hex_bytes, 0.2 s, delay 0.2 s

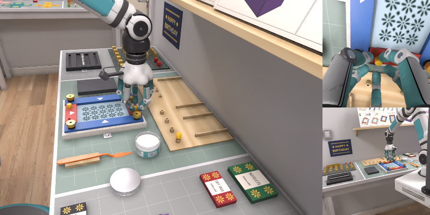R -58 413 649, 0 100 1, 45 -1 89, 29, tips 0 -22 147, 21 -7 146, 13 18 146, -13 18 146, -21 -7 146. Base. Camera 462, 3 55 84, 100 -6 0

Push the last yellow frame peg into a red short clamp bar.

6277727CE800800800D11800800800800800800800800800800800800800800800800800800
